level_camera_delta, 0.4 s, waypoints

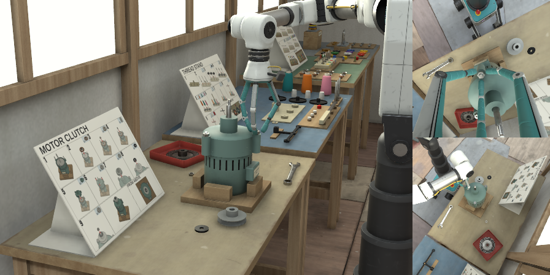R 149 478 1634, 0 100 0, -97 0 -24, 27, tips 0 -20 199, 17 10 200, -17 10 200. Base. Camera 696, 0 29 96, 100 -1 0

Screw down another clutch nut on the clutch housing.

R499500500500523500490t500505500i495497500m504498500 B500500500
